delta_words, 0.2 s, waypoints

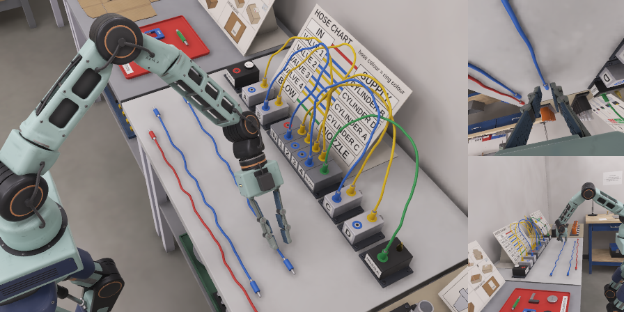R 110 1073 660, 32 71 -63, 89 -1 45, 24. Base. Camera 1121, 0 76 65, 100 0 0

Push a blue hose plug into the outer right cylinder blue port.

R right 11 down 7 near 26 ccw 1
